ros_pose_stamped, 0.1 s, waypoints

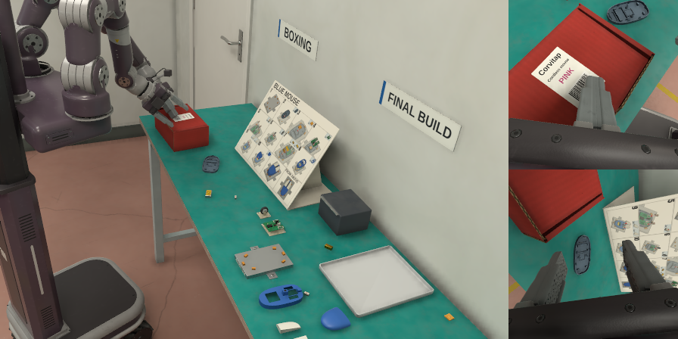R 421 -107 958, 64 -38 -67, 61 -29 74, 70. L 484 5 902, 16 -71 -69, -98 -21 -1, 0. Base. Camera -497 -1381 1698, 62 59 -52, 72 -69 6
right_pose: {position: {x: 0.4215, y: -0.1068, z: 0.9579}, orientation: {x: 0.780, y: 0.477, z: 0.190, w: 0.359}}
right_gripper: {position: 0.0699}
left_pose: {position: {x: 0.4841, y: 0.0051, z: 0.9020}, orientation: {x: 0.715, y: -0.578, z: 0.308, w: 0.245}}
left_gripper: {position: 0.0000}
base: {forward: 0.0000, left: 0.0000, turn_left: 0.000}

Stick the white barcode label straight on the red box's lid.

right_pose: {position: {x: 0.4223, y: -0.1074, z: 0.9576}, orientation: {x: 0.779, y: 0.472, z: 0.193, w: 0.364}}
left_pose: {position: {x: 0.4846, y: 0.0057, z: 0.9019}, orientation: {x: 0.717, y: -0.578, z: 0.304, w: 0.243}}
left_gripper: {position: 0.0041}
base: {forward: 0.0002, left: -0.0007, turn_left: 0.001}
